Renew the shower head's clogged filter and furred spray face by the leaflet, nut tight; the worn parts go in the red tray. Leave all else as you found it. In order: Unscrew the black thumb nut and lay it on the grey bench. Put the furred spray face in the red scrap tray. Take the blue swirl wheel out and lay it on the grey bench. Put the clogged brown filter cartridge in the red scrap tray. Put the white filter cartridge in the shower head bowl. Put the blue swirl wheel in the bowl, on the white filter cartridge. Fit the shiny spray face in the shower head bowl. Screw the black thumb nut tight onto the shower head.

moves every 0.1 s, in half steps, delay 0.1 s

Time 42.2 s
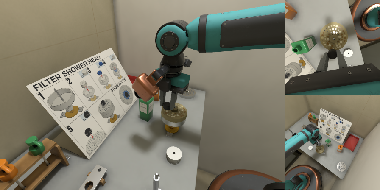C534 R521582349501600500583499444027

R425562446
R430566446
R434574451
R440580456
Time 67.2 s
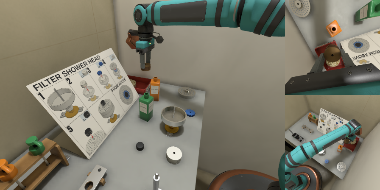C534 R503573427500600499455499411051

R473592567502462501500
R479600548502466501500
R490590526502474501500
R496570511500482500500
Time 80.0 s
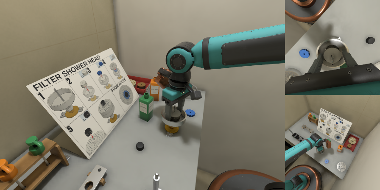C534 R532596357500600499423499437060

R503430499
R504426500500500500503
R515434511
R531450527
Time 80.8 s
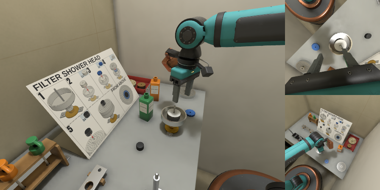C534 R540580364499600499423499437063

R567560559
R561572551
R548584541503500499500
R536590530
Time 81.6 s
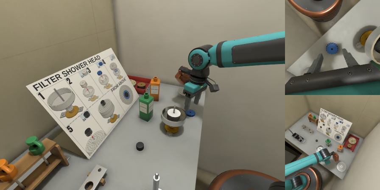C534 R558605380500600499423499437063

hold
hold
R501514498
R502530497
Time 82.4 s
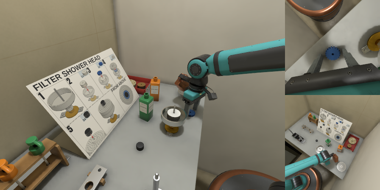C534 R558614380500600500423500437063

hold
hold
R503498499500500500494
hold
hold
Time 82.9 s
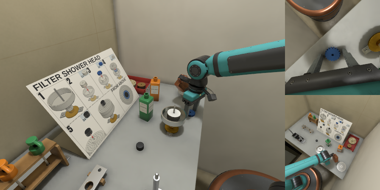C534 R558614380500600500423500437057

R501498498500500500494
hold
R501498498500500500494
hold
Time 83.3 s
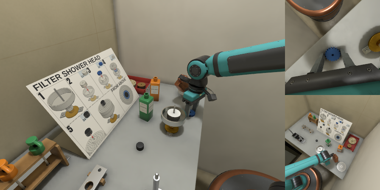C534 R558614380500600500423500437047

R501498498500500500494
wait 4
R501488498
R501474498
R496440491500494500500
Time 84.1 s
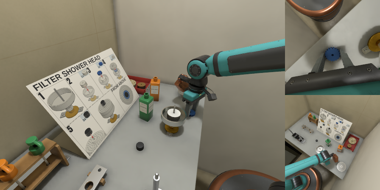C534 R558613380500600500423500437047

R491410479500486500500
R481394461500478500500
R468396447500474500500
R450406434500470500500
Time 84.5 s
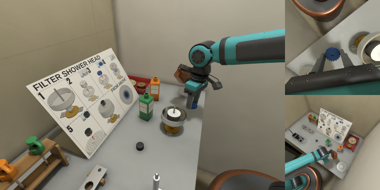C534 R556597375500600500429500429047

R435418428500470500500
R419434428499470502500
R411452435497472501500
R418476450497480501500
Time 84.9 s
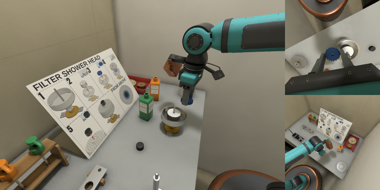C534 R543583362500600501445501417047

R437496466497488501500
R463504484499494502500
hold
hold
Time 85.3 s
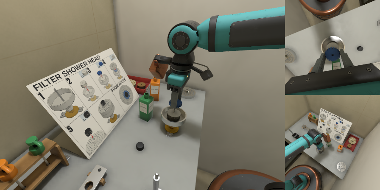C534 R532582357500600500451500413047

hold
R503502499
R503506499
R503510499
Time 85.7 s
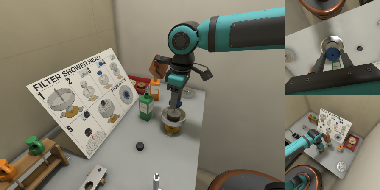C534 R532582357500600500452500413047

R503512499
R501508498
hold
hold
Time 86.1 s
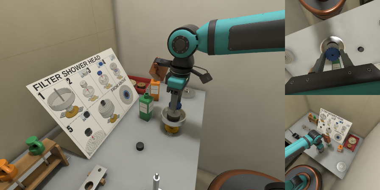C534 R532584357500600500451500413047

R503498499
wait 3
R501518498
R501536498
R501544498
R501538498
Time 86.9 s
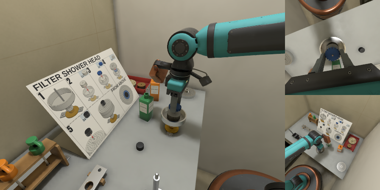C534 R532587357500600500451500413047

R503522499
hold
hold
hold
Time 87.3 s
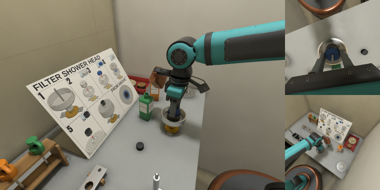C534 R532592357500600500451500413047

R500500500500500500512
hold
hold
hold
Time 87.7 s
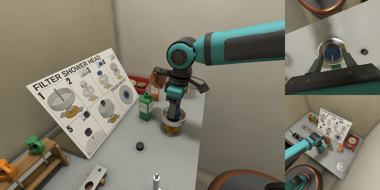C534 R532593357500600500451500413059

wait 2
R503482499
R503464499
R501448498
R503444502
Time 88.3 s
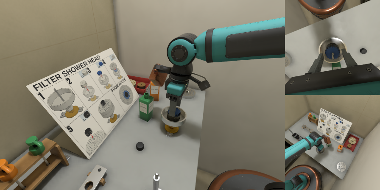C534 R532589357500600500452500413059

R514450524500498500500
R527462550500494500500
R544484580500488500500
R553502600500484500533
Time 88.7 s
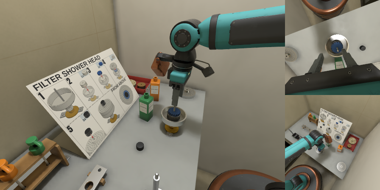C534 R535581363500600500454500411059

R559516610500482500500
R560522613501480498500
R561528611503478499500
R559534610503476499500
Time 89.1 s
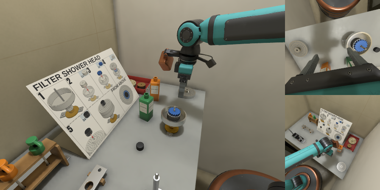C534 R546584383500600499465499406092

R559540610503478499500
R557542609501478498500
R557548606501480498500
R553554597501482498500
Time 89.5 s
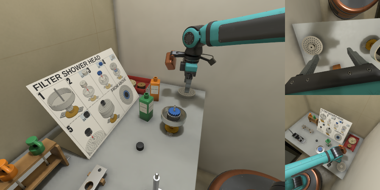C534 R556591404500600499479499402092

R541554577503486499500
R528548551
R514530524502496501500
hold
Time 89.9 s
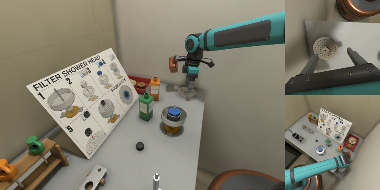C534 R563601418500600500487500401092

R503502499
R502498497
hold
hold
hold
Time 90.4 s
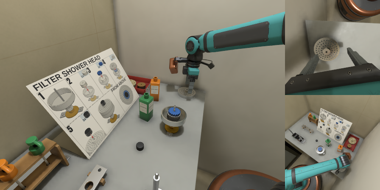C534 R564602418500600500487500401092

hold
R499496497
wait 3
R500516496
R500534496
R500542496
R499532497
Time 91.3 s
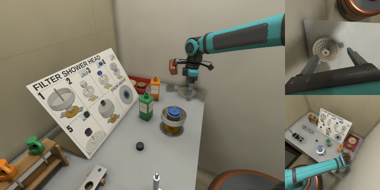C534 R563605418500600500487500401092

R502518497
hold
hold
hold
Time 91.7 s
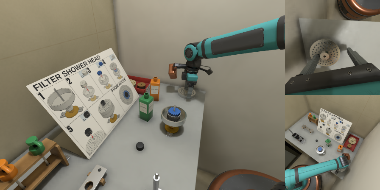C534 R564610418500600500487500401092

R499498497500500500460
R499498497500500500460
R499498497500500500460
R501496498500500500460
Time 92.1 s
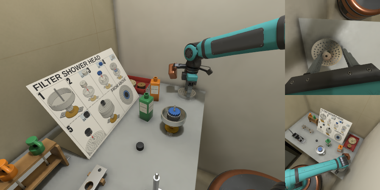C534 R563610418500600500487500401053

R501496498500500500460
R501498498500500500474
hold
hold
R501488498
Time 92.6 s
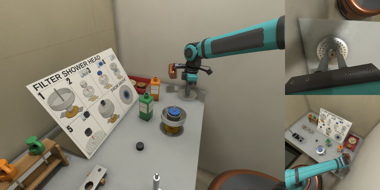C534 R563610418500600500487500401025

R499474495
R491452479
R480434459
R468424435
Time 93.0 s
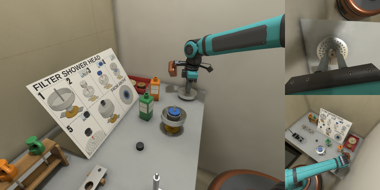C534 R562604416500600500487499401025

R460426422
R456430412
R453436409500500500500
R453438406
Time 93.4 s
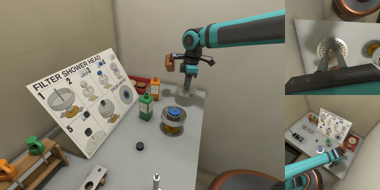C534 R555591401500600500487500401025

R451442405
R451446405
R450450402
R448454401
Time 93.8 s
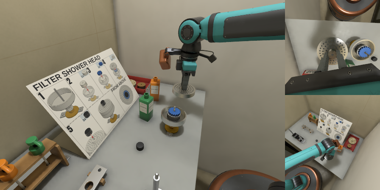C534 R546581384500600501487501401025

R449458399
R449470399
R452486403
R461508427
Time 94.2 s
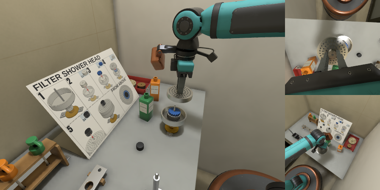C534 R536574365500600501487501401025

R476522454
R490522478
hold
hold
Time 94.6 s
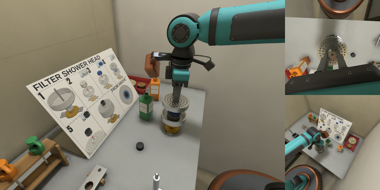C534 R531577357500600500487500401025

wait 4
R502498501
hold
hold
hold
R503516499
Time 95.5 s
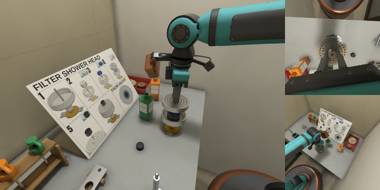C534 R531577357500600500487500401025

R503532499
R503534499
R501522498
hold
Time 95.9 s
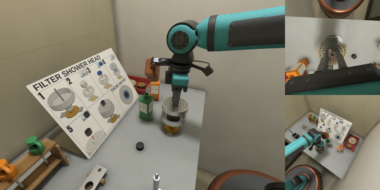C534 R532582357500600500487500401025

hold
hold
R503512499
R503526499
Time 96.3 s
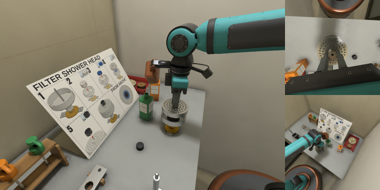C534 R532583357500600500487500401025

R501530498
R501524498
hold
hold
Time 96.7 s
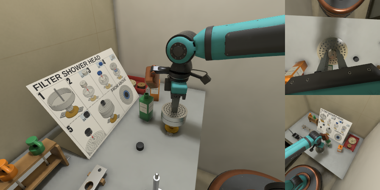C534 R532589357500600500487500401025

R500500500
hold
hold
R503500499500500500514
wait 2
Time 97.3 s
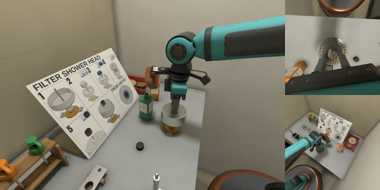C534 R532589357500600500487500401039

R501498498
hold
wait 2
R503474499
R499450497500498500503
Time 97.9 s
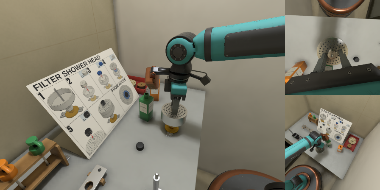C534 R532589357500600500487500401039

R487446490500494500500
R471464479500488500500
R448492461500480500500
R430514449500472500500
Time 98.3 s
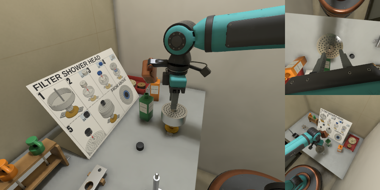C534 R528581354500600500492500400042

R423534442500462500500
R421546441499458502500
R424552443499456502500
R428558445499456502500
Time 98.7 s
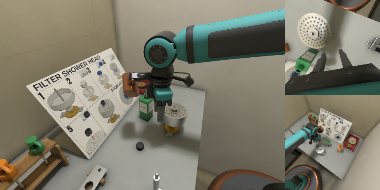C534 R513588344500600500516500401042

R433564448499460502500
R439568454499464502500
R457562466499474502500
R474550481499484502500
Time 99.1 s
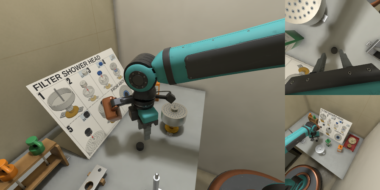C534 R501600334500600500541500409042

R491526492
R498510496500498500500
hold
hold
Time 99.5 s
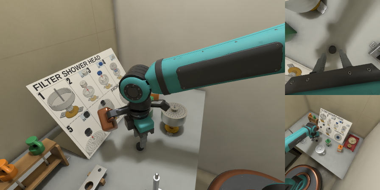C534 R498605333500600500545500411042

R502496501
hold
hold
hold
R502496501
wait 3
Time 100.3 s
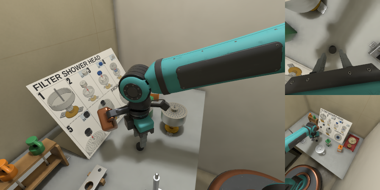C534 R498605333500600500545500411042

R502520501
R502540501
R503548499
R501538498
R503522499
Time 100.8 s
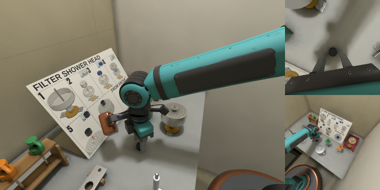C534 R498611333500600500545500411042

hold
hold
hold
R500496500500500500460
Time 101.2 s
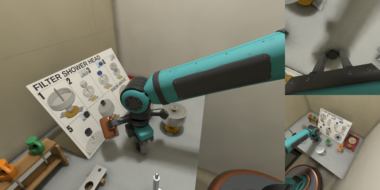C534 R498614333500600500545500411042

R500498500500500500460
R500498500500500500464
R503498499
hold
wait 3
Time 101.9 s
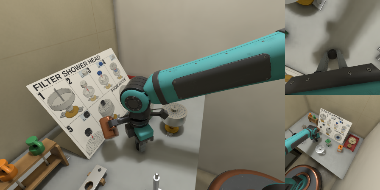C534 R498614333500600500545500411026

hold
R501500498
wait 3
R502490501
R503476502499496502500
R509446505499480502500
R517420510500460500500
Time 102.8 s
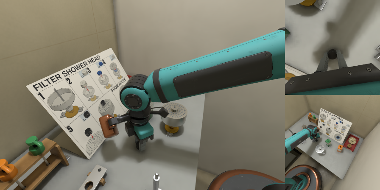C534 R498612333500600500547500412026

R528408519500442500500
R538414526500430500500
R547428531500426500500
R552438534500424500500
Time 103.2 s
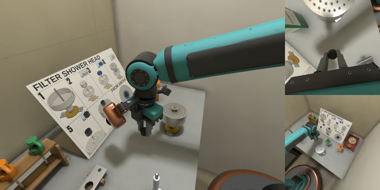C534 R504596337499600500577500436026

R554446538501424498500
R558452540501424498500
R561458542501426498500
R566462545500426500500
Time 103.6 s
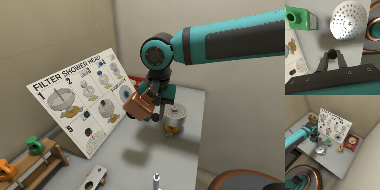C534 R514586344500600500598500481026

R573468549500426500500
R576474553501430498500
R566490545501446498500
R550502533501462498500
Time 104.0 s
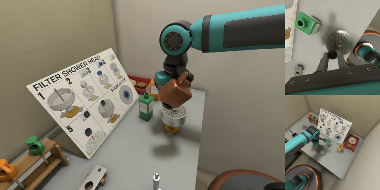C534 R527581353499600499596501527026

R528508519
hold
hold
hold
